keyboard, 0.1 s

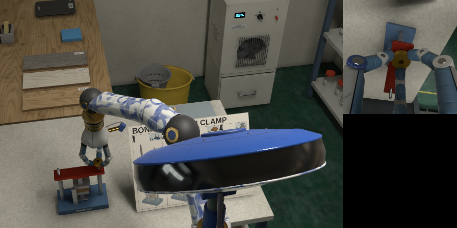R -218 1171 1159, -1 100 0, -10 0 -100, 25, tips 0 -19 146, 19 11 146, -18 11 147. Base. Camera 1362, 1 64 77, 100 -2 0

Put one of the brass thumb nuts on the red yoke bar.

> f3 x15
